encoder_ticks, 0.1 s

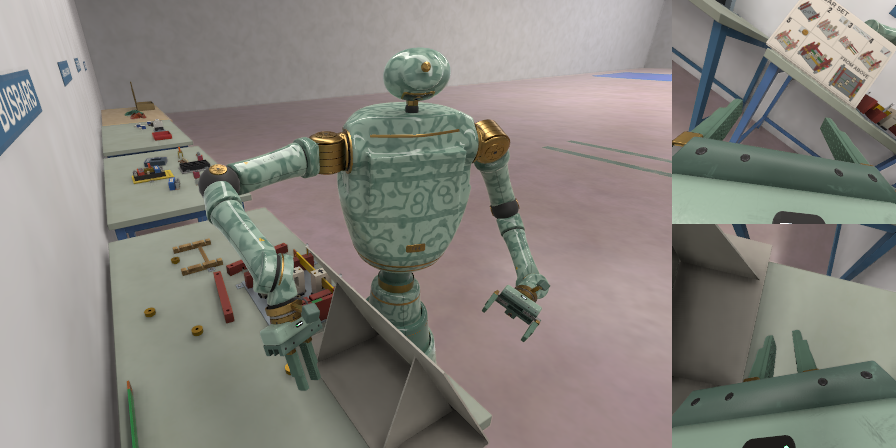R joints 91 67 -105 94 -107 50 -30, 540 -368 974, 42 21 -88, 68 -72 15, 25. L joints -18 31 -11 87 -55 59 -124, 327 206 826, 58 -81 -7, -76 -57 33, 110. Torso joints 389. Base. Camera 1044 -398 1532, -89 16 -43, 19 98 -2
3082,2805,849,3121,826,2620,1710,25,1844,2404,1922,3039,1417,2715,638,110,389,0,0,2048

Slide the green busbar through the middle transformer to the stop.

3080,2809,850,3117,834,2619,1699,25,1844,2404,1922,3040,1417,2715,638,110,389,0,0,2048
